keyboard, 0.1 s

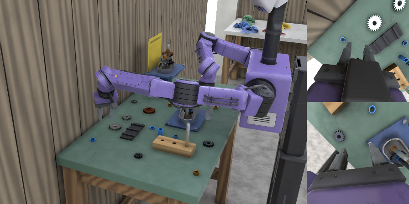R 230 693 1391, -6 100 -5, -67 -1 74, 61. L -191 691 1353, -8 96 28, 95 -1 30, 36. Base. Camera 807, 1 42 91, 100 -2 0

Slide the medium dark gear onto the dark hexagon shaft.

R> d5 f9 s11 e2 L> a9 f11 s5 i1 q4 j1
